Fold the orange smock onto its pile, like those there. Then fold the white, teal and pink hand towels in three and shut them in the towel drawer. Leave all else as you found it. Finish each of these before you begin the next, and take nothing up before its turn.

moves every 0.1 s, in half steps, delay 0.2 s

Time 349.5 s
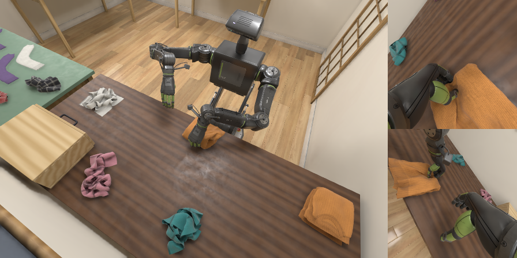C556 R479685427500600500501500400086t515497625i521597625m504597625r488598621l472597606e450665515 L515716378516597520561474575011t516465623i520439625m504438625r487441622l472439609e598681388

Lt500502500
hold
Lt500502501
hold
L503498502t501491498i500505499m500503500
L505500503t502476491i500513496m500507498
Lt505464482i500520492m500511496r500501500l500501500
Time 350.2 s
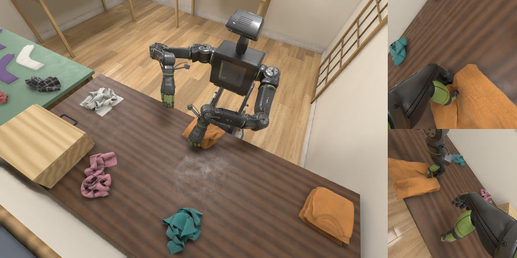C556 R479685427500600500501500400086t515497625i521597625m504597625r488598621l472597606e450665515 L515716378516597520561474575013t515467624i520440625m504439625r487443622l472441609e598681388

L503500502t505466481i499519491m500510495r500502500l500502500
L505500503m501510496r500503500
Lt504468482i498520492l500502500
Lt506468482i503521492r500503500
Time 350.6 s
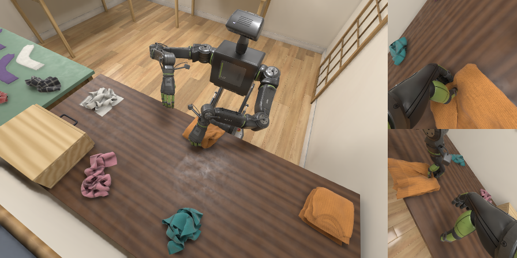C556 R479685427500600500501500400086t515497625i521597625m504597625r488598621l472597606e450665515 L516716379516597520561474575002t514459622i517442624m504443624r487444622l472443609e598681388

L504502501m500510496l500502500
L503502502t506466481i501523490m500511495r500503499l500502500
Lm500512495r500503499l500502500
Li500524489l500502500
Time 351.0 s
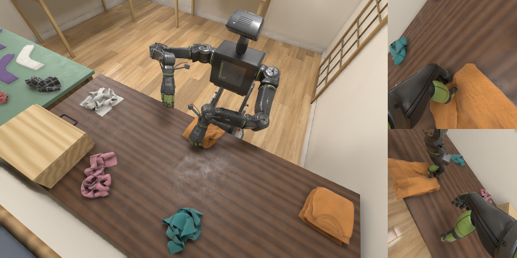C556 R479685427500600500501500400086t515497625i521597625m504597625r488598621l472597606e450665515 L516716379516597520561475575001t516459622i520442625m504443624r487446622l472445610e598681388

L502500501t504466480r500503500
Li498524489m501512495
hold
Ll501501500
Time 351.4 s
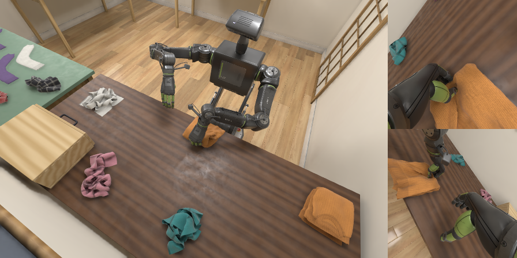C556 R479685427500600500501500400086t515497625i521597625m504597625r488598621l472597606e450665515 L516716379516597520561474575001t515459622i520442625m504444625r487448622l472447610e598681388

Lt505465480i500525489
Lm500512494
Lr501502499
Lt505464479m501513494r501503499l500501500
Li500526488
hold
L503492502
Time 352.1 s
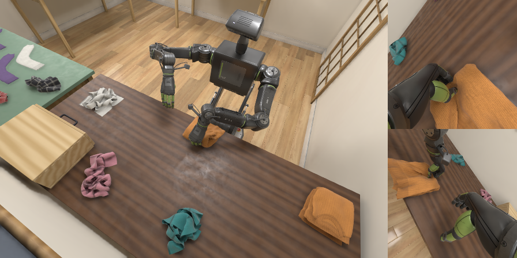C556 R479685427500600500501500400086t515497625i521597625m504597625r488598621l472597606e450665515 L516716379516597520561475575000t515459623i520442626m504444625r487449622l473448610e598681388

L505482503l500501500
L505476503
L503472502
L503468502
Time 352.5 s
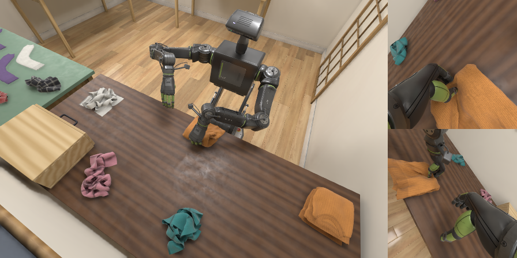C556 R479685427500600500501500400086t515497625i521597625m504597625r488598621l472597606e450665515 L516715379516597520561474575000t516459623i520442626m505444625r488449622l473449610e598680388

L505466503
L507466505t505464479
L507462507497500500500m500514493
L510460510496500502500r500502500e503478495
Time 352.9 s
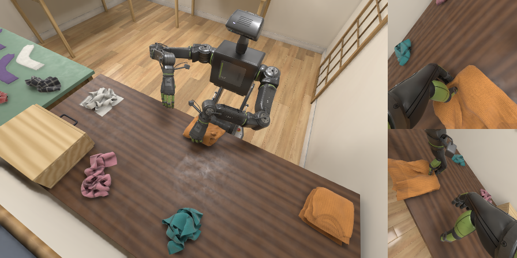C556 R479685427500600500501500400086t515497625i521597625m504597625r488598621l472597606e450665515 L516709380516597520561474575000t516458622i520442626m505444626r488450622l473449610e598677387

L510460510498500503500i499527487e511464491
L510460510498500503500i499528487l500501500e510464493
L510460510496500502500e505474496
L509468509496500502500m502512494e504484498
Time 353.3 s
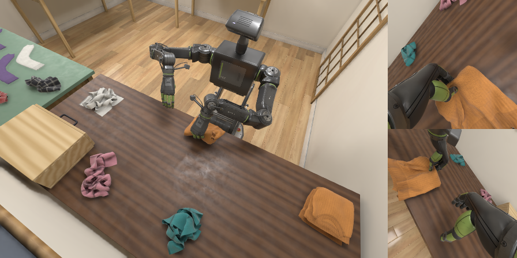C556 R479685427500600500501500400086t515497625i521597625m504597625r488598621l472597606e450665515 L518700381515597518562477575000t517457623i521441627m503446625r488451622l473449610e599670386

L507484505t503465479e504490498
Le500498500
hold
hold
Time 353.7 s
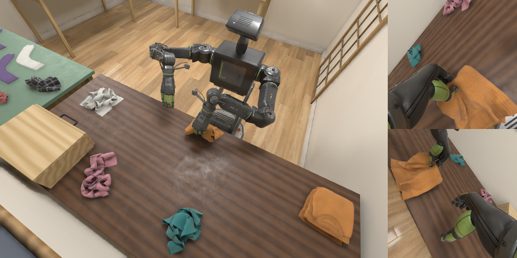C556 R479685427500600500501500400086t515497625i521597625m504597625r488598621l472597606e450665515 L519695383513598516562479576000t518456622i522441627m505447625r488452622l473450610e600668385

hold
hold
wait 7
L507474507497500505500
L512450511493500507500
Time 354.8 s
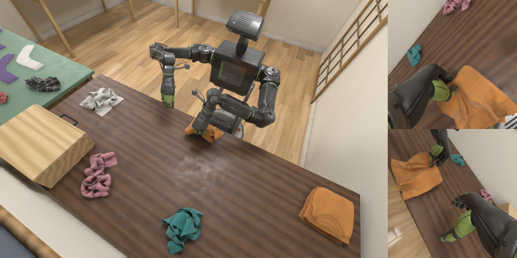C556 R479685427500600500501500400086t515497625i521597625m504597625r488598621l472597606e450665516 L519695383514598516562479576000t518456622i522441627m505447625r488452622l473450610e600668385

L513438512493500507500
L512442514493500507500
L512444514493500507500
L515444510493500507500e514458498
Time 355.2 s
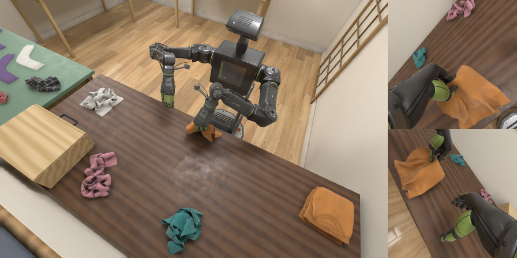C556 R479684427500600500501500400086t515497625i521597625m504597625r488598621l472597606e450665516 L520687384510599512563484576000t518456622i522441627m505447625r488452622l473450610e601665385

L518446506490500507500e522450496
L520448502490498507500e521456498
L519450501491496509500
L521454498491496509500
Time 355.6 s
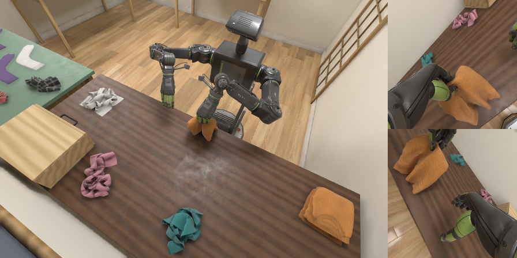C556 R479684427500600500501500400086t515497625i521597625m504597625r488598621l472597606e450665515 L523674386504600504563494577000t518456622i522440627m505446625r488452622l473450610e605655384

L523454495490498507500
L526458494491498506500e528474498
L533468489494496505500e541470497
L539476484494496505500e547478497
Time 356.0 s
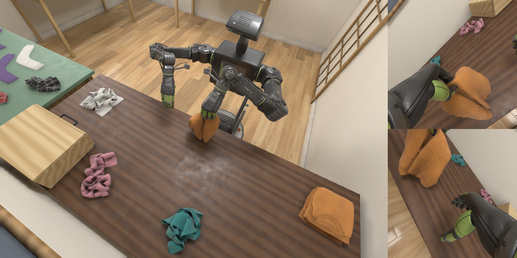C556 R479685427500600500501500400086t515497625i521597625m504597625r488598621l472597606e450665516 L527664385498600497561504579000t519456622i522440627m505446625r488452622l473450610e610650384

L545482478494496505500
L548486478494494505500
L548486478494494505500
L546486477492496504500
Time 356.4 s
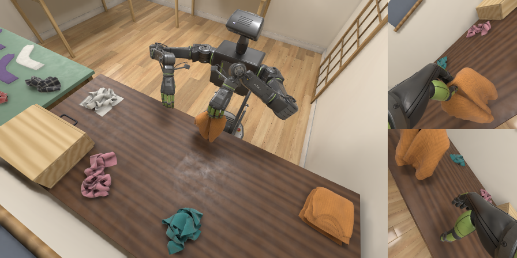C556 R479685427500600500501500400086t515497625i521597625m504597625r488598621l472597606e450665516 L535660381494600492558510581000t519455622i522440627m505447625r488452622l473450610e620647383

L547486475492496504500
L545488478495496504500
L529492487
hold
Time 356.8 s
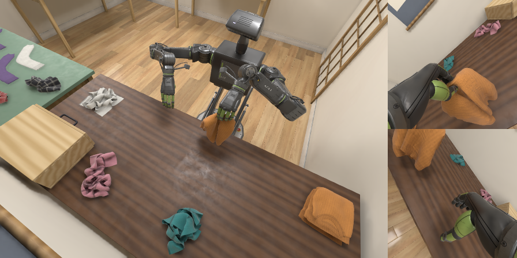C556 R479685427500600500501500400086t515497625i521597625m504597625r488598621l472597606e450665516 L545657375491599487555516582000t519455622i522440627m505447625r488452622l473450610e630649383

L502496501
hold
L503496502497498500500
hold
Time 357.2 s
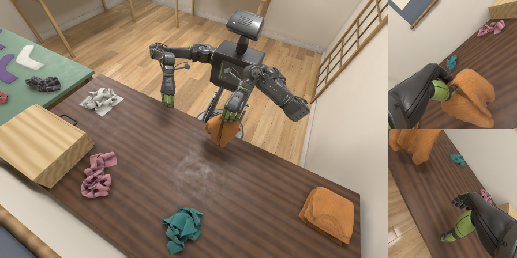C556 R479685427500600500501500400086t515497625i521597625m504597625r488598621l472597606e450665516 L547657374491599486555517582000t519455622i522440627m505447625r488452622l473450610e631649383

L502498501500500500500
hold
L502498501
hold
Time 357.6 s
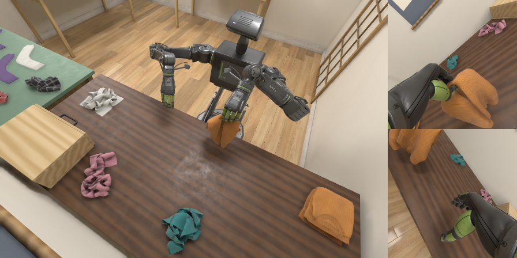C556 R479684427500600500501500400086t515497625i521597625m504597625r488598621l472597606e450665516 L547657374491599486554517582000t519455622i522440627m505447625r488452622l473450610e631649383

hold
hold
hold
hold
